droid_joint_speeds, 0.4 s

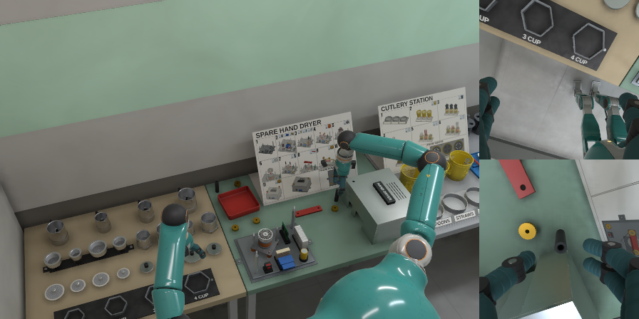R joints 136 92 -113 93 110 -81 64, 511 -408 945, 0 1 -100, 75 -66 -1, 51, tips 0 -35 145, 12 34 147, -12 34 147. L joints 124 86 -70 94 -70 110 -50, 484 328 1085, 0 0 -100, 0 -100 0, 126, tips 0 75 145, 12 -74 147, -12 -74 147. Torso joints 395. Base. Camera -331 736 2346, 58 -45 -68, -62 -78 -1

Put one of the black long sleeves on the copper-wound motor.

[-0.09, -0.02, 0.00, 0.02, -0.02, 0.10, -0.03, 0.76, 0.000, 0.031, 0.000, 0.000, -0.032, 0.000, 0.000, -0.031, 0.000, 0.00, 0.00, 0.00, 0.00, 0.00, 0.00, 0.00, 0.00, 0.000, 0.000, 0.000, 0.000, 0.000, 0.000, 0.000, 0.000, 0.000, 0.000, 0.000, 0.000, 0.000]
